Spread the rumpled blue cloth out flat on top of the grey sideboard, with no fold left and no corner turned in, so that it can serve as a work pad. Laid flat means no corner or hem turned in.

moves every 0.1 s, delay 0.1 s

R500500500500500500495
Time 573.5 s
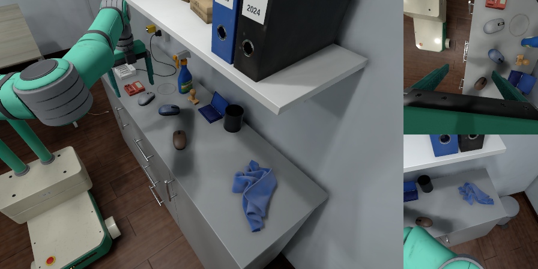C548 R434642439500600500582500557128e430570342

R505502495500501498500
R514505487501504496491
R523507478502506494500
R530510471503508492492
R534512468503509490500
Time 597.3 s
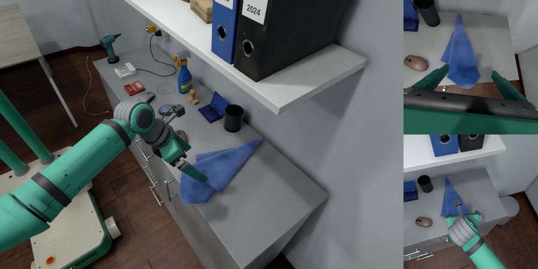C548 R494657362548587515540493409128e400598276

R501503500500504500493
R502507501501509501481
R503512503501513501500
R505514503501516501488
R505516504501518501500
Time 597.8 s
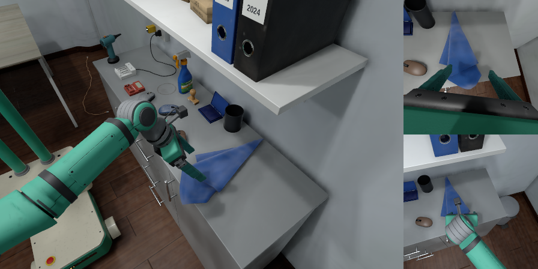C548 R495661363548587509526495404097e403601280

R505516503501519501487
R505516504501519501500
R505515504501518501488
R505515503501518501500
R505515503501519501487
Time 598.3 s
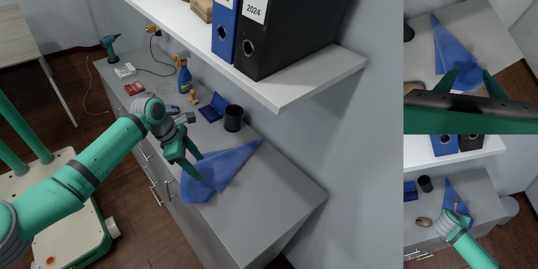C548 R498669365547588494492498400072e410607291

R505515504501519502500
R505515504501518501487
R504516503501518501500
R504516503501519501486
R505517503501517501500
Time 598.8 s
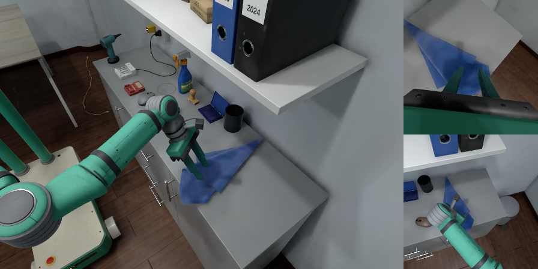C548 R501678366540590481458499409033e416613303

R504519503501514501500
R503519502501511501500
R502519502501507500500
R501519501
R500517500
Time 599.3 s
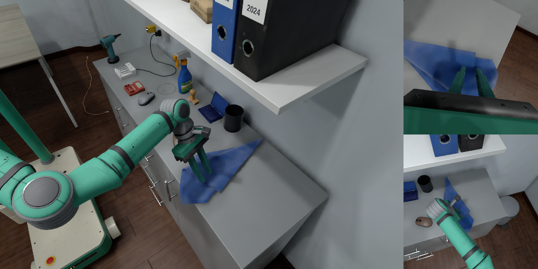C548 R503688368533591475440500420032e418618311

R500510500
hold
R500500500500500500500
R500500500500500500490
R500500500500500500490
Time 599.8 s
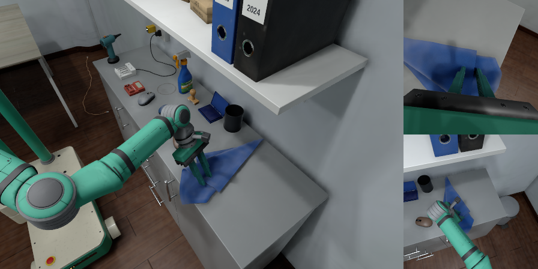C548 R503692368534591475440500420029e417620311

R500500500500500500490
R500500500500500500490
R500500500500500500494
R500500500500500500494
hold
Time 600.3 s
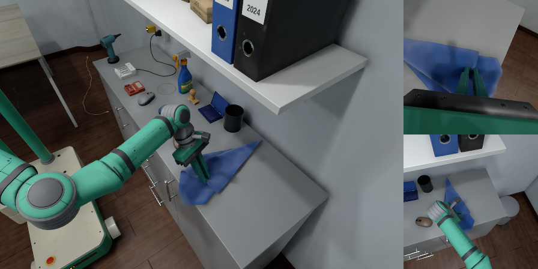C548 R503692368534591475440500420004e417620311

hold
hold
hold
hold
hold
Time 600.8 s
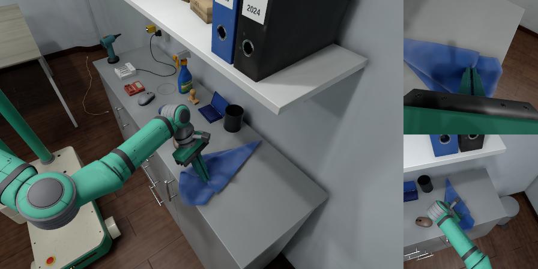C548 R503692368534591475440500420004e417620311

hold
hold
hold
hold
hold
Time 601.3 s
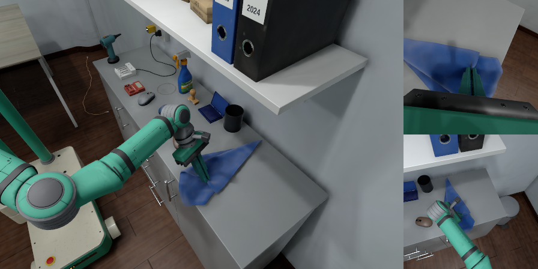C548 R503692368534591475440500420004e417620311

hold
hold
hold
hold
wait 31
R503490495499498499500
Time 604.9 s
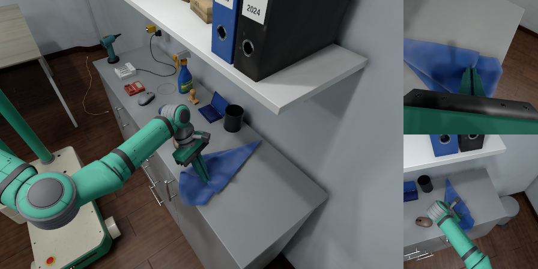C548 R503692368534591475440500420004e417620311

R508478489498495498500
R512468485498492498500
R516463482498491497500
R520464478498490496500
R524468475497490496500
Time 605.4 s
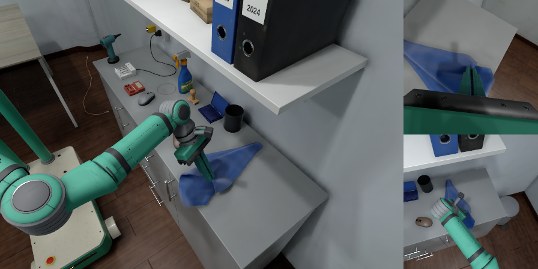C548 R509677360541588476450500414004e416610303

R529475472497489496500
R531482470497489496500
R533487468496490496500
R534492468496491495500
R536497469496491495500
